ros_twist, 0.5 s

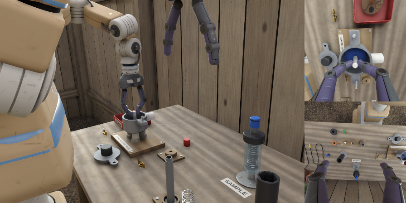R 343 -177 1216, 0 0 -100, 0 100 0, 126, tips 0 -74 146, 0 74 147. L 403 243 946, -1 -2 -100, 100 0 -1, 7, tips 0 12 145, 0 -12 146. Base. Camera 37 -594 1296, 44 83 -33, 87 -49 -6

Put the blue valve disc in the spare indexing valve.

right_twist: {linear: {x: 0.001, y: 0.000, z: 0.000}, angular: {x: 0.00, y: 0.00, z: 0.00}}
right_gripper: {position: 0.126}
right_thumb: {thumb_x: 0.000, thumb_y: 0.000, thumb_z: 0.000}
right_index: {index_x: 0.000, index_y: 0.000, index_z: 0.000}
left_twist: {linear: {x: -0.004, y: -0.002, z: 0.040}, angular: {x: 0.00, y: 0.00, z: 0.00}}
left_gripper: {position: 0.048}
left_thumb: {thumb_x: 0.000, thumb_y: 0.068, thumb_z: 0.010}
left_index: {index_x: 0.000, index_y: -0.081, index_z: 0.016}
cmd_vel: {linear: {x: 0.000, y: 0.000}, angular: {z: 0.000}}
